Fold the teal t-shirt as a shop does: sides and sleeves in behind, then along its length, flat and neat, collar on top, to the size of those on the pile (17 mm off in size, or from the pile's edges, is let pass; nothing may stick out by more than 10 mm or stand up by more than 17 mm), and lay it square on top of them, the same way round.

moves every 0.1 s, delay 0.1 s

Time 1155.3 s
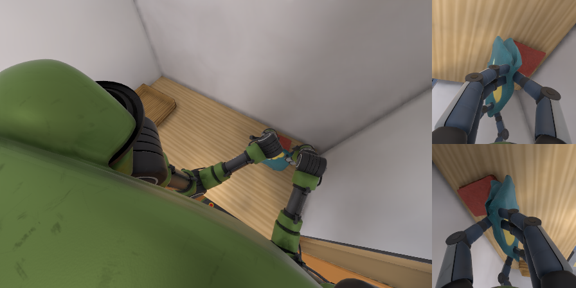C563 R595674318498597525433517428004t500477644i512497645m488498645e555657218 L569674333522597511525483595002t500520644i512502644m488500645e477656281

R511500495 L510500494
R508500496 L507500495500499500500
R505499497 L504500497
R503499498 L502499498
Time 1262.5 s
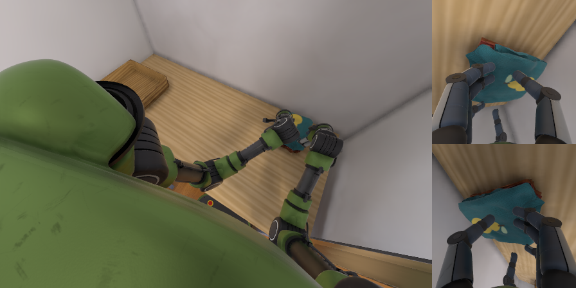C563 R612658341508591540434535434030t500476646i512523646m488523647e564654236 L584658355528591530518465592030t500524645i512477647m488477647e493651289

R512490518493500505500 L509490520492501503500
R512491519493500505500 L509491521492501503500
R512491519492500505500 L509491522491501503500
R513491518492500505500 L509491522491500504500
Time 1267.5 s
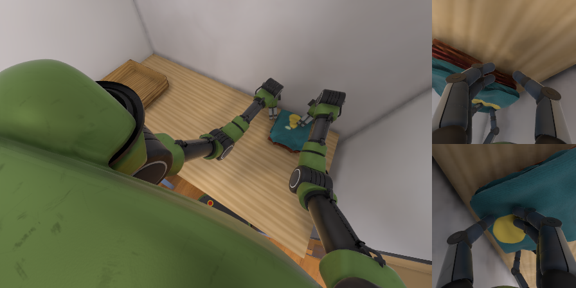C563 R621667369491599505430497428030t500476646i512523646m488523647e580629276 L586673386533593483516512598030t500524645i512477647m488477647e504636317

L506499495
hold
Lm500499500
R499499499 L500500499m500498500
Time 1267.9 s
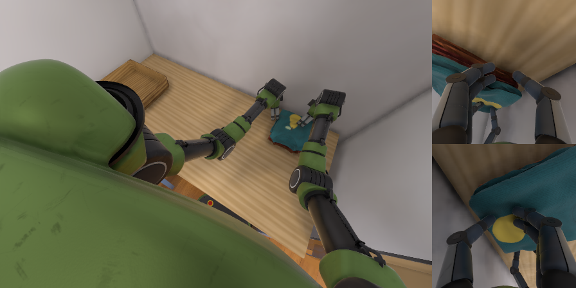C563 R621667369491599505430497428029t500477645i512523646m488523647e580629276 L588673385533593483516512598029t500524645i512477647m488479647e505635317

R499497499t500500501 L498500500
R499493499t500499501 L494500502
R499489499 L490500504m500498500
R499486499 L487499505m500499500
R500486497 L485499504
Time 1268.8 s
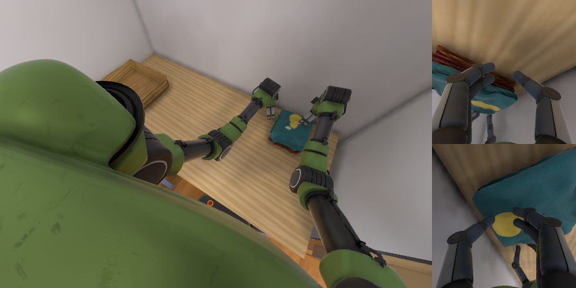C563 R622662368491599505430497428030t500476646i512523646m488523647e581629275 L582673386533593483516512598030t500524645i512477647m488477646e502637317

R508500484 L495499490
R507501486 L495499490
R505506489 L494500489
R502511493 L493499488
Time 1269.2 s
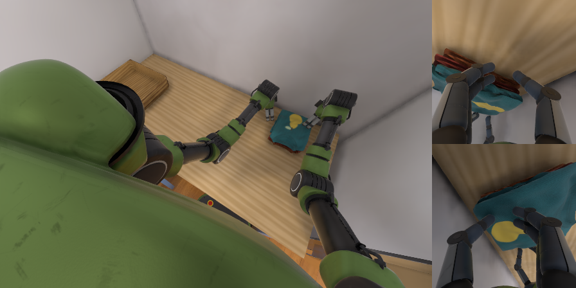C563 R625662363491599505430497428030t500476646i512523646m488523647e582631272 L580673383533593483516512598030t500524645i512477647m488477646e500639314

R500514497 L493499488
R500513499 L494499489
R500509499 L496499493
R500506499 L498500495
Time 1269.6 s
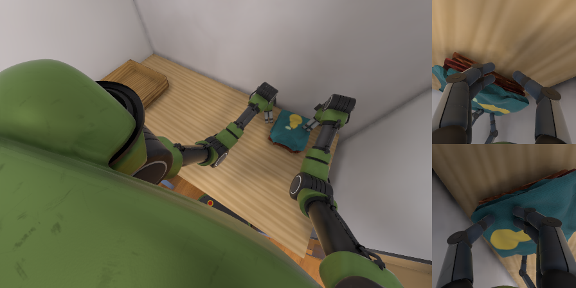C563 R626666361490599505430497428030t500476646i512523646m488523647e582633271 L578673379533593483516512598030t500524645i512477647m488477646e498642312

R499503499 L500500497
L503499497
R498500500 L505499496
R498500500 L508499495
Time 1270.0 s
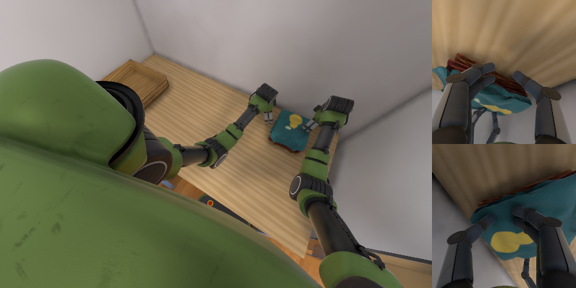C563 R626668361491599505430497428030t500476646i512522646m488523647e582633270 L578673378533593483516512598030t500524645i512477647m488477646e498642311

R498500500i500501501 L509499494
R498500500 L509499494
L508499494
R498500500t500500499 L506500496
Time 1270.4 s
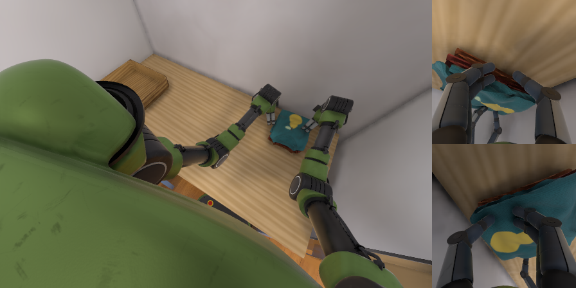C563 R626668362491599505430497428030t500476646i512523647m488523647e581633271 L581673376533593483516512598030t500524645i512477647m488477646e499642311

Ri500501500 L503499497
L502499498m500499501
hold
Rt500500501 Lm500498501
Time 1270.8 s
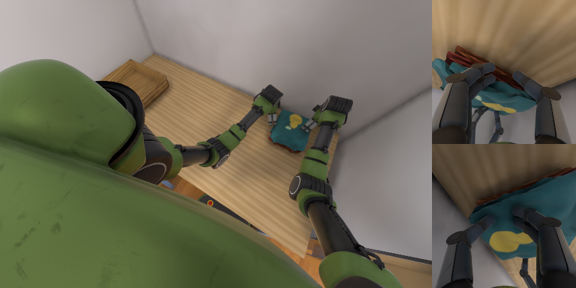C563 R625668362491599505430497428030t500476645i512523647m488523647e581633271 L583673375533593483516512598029t500524645i512477647m488478646e500641310

hold
hold
Ri500501500 Lm500497501
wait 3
Lm500497501
hold
Rt500499500
hold
L499501499500500500500
R500499499500499500500 L498501500
R500495499 L495501501
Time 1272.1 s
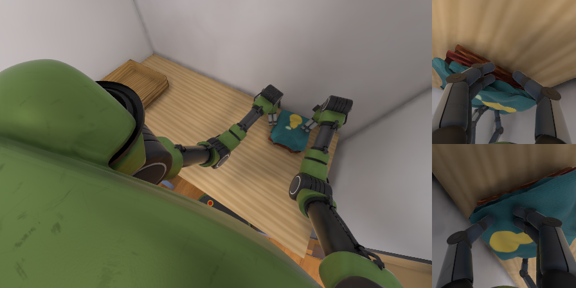C563 R625668362491599505430497428030t500476645i512523647m488523647e581633271 L583673375533593483516512598030t500524645i512477647m488477647e500641311

R500491499 L491501503m500497500
R500487499 L488500505500500500500m500498500
R499484498 L485499506m500501499
R498485495i500499500 L486499503
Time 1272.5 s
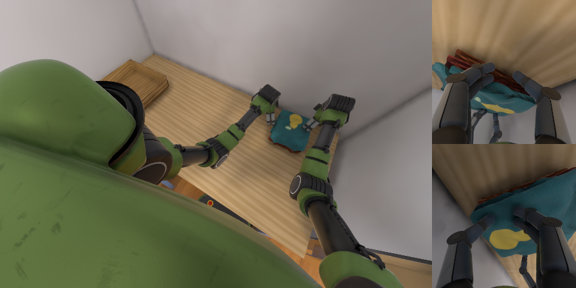C563 R625665361490599505431497428031t500476645i512523647m488523647e581633271 L580674377533593483516513598031t500524645i512477647m488475647e499642310

R496489491 L488499498m500502500
R495495486 L491499494
R494498484 L492499491
R493499483 L493499490
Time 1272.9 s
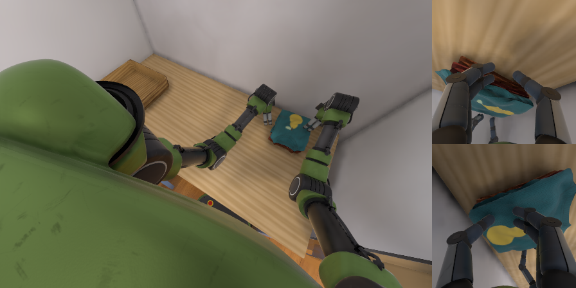C563 R624662358491599505431497428030t500476645i512523647m488523647e581634270 L576674376533593483516513598030t500524645i512477647m488477647e496643310

R493499483 L493500489
R494504486 L493499488
R496508491 L492500486
R498513495 L492499486
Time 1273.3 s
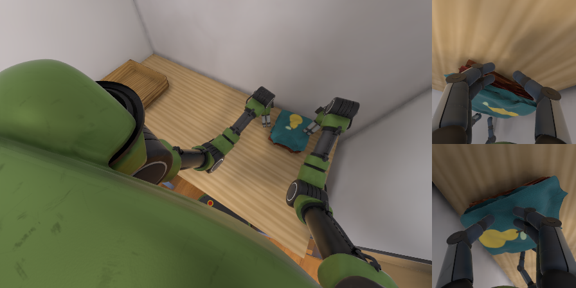C563 R622663353491599505431497428030t500476645i512522647m488523647e579637266 L574674373533593483516512598030t500524645i512477647m488477647e494645307

R499513498 L493499487
R499511499 L495500489
R499507499 L497500492
L499500495
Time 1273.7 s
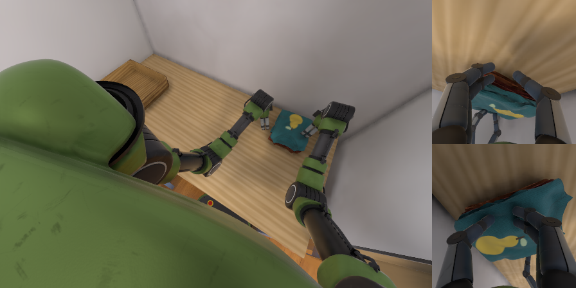C563 R622667353490599505431497428030t500476645i512522647m488523647e579639264 L572674369533593483516512598030t500524645i512477647m488477647e492647304

R499501499i500501500 L502499496
L505499496
R499500500t500501500 L508499495
R498500500 L509499494
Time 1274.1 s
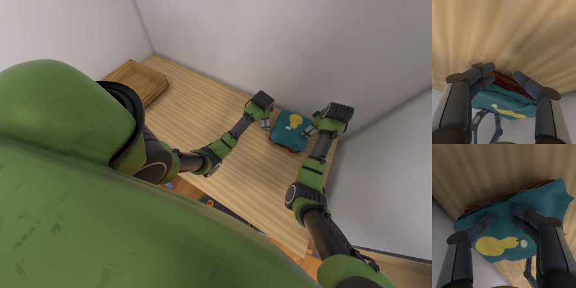C563 R622668353491599505431497428030t500476645i512523646m488523647e578639264 L573674367533593483516513598030t500524645i512477647m488477647e492648303

L510499493
L509499494
R498500500 L507499495
L504499497
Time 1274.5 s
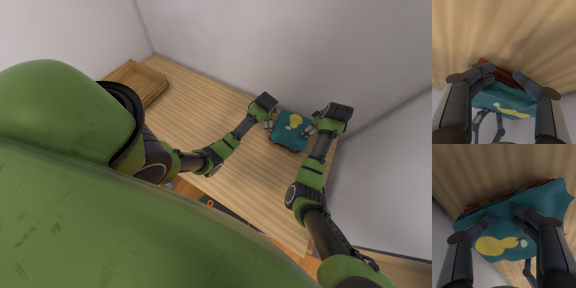C563 R622668353491599505431497428030t500476645i512523646m488523647e578639264 L576674365533593483516513598030t500524645i512477647m488477647e493647303

hold
R499498499
R500497499 L499500500
R500492499t500499500 L494499503m500499500
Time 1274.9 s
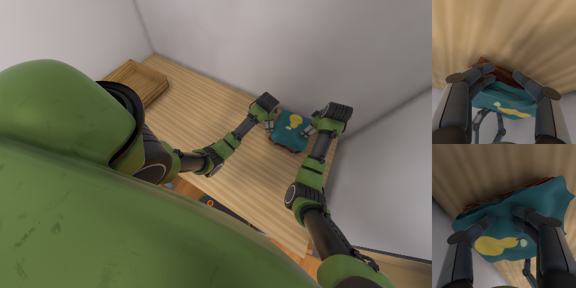C563 R621668353491599505431497428030t500476645i512523646m488523647e578639264 L577674365533593483516513598030t500524645i512477647m488478647e494647303

R500487499 L489499506
R501485498 L486498507
R504487495500501501500 L486498505
R508491491501501503500 L489496502
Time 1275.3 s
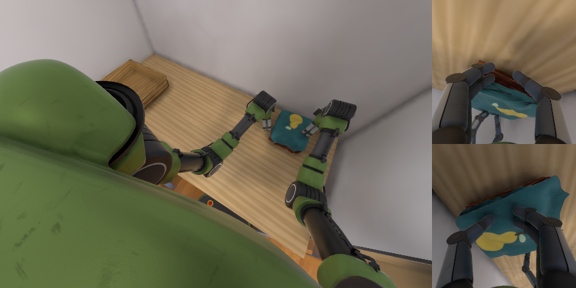C563 R622664353490599505431497428031t500475645i512523646m488523647e578638265 L573673367533593483516513598030t500524645i512477647m488477647e492647303

R512496488502502504500 L493495500
R515500486503502505500 L496494498
R516503485502502506500 L498494498
R516503485502502506500 L498493497
